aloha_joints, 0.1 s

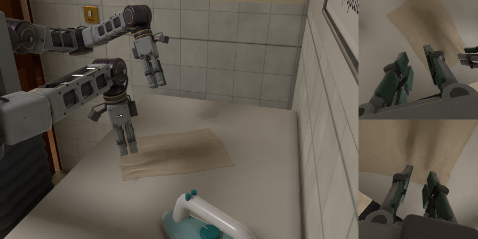R joints 87 9 -92 95 79 -84 59, 485 134 64, 13 6 -99, 47 -88 0, 32. L joints -5 72 21 125 88 -83 42, 494 373 178, 39 -31 -87, 14 -91 39, 32. Torso joints 356. Camera 872 -640 584, -25 85 -46, 96 28 0
[-0.086, 1.257, 0.366, 2.175, 1.537, -1.455, 0.737, 0.29, 1.518, 0.158, -1.600, 1.660, 1.386, -1.465, 1.028, 0.28, 0.356]

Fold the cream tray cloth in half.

[-0.107, 1.219, 0.354, 2.203, 1.486, -1.398, 0.774, 0.29, 1.517, 0.144, -1.593, 1.650, 1.410, -1.481, 1.020, 0.28, 0.356]
